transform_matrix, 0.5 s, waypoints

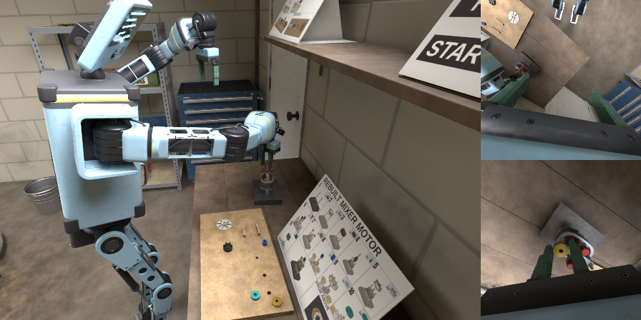R 590 -177 958, 0 0 -100, 30 -95 0, 29. L 432 11 1317, 0 0 -100, 0 100 0, 110. Base. Camera -54 -992 1547, 46 74 -48, 84 -54 -2
right matrix: 0.954 0.299 -0.002 0.590 0.299 -0.954 0.000 -0.177 -0.002 -0.001 -1.000 0.958; gripper: 0.029
left matrix: -1.000 0.000 -0.002 0.432 0.000 1.000 0.000 0.011 0.002 0.000 -1.000 1.317; gripper: 0.110
base: 0.000 0.000 0.000

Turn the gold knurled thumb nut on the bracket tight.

right matrix: 0.955 0.298 -0.003 0.590 0.298 -0.955 0.001 -0.177 -0.002 -0.002 -1.000 0.958; gripper: 0.012
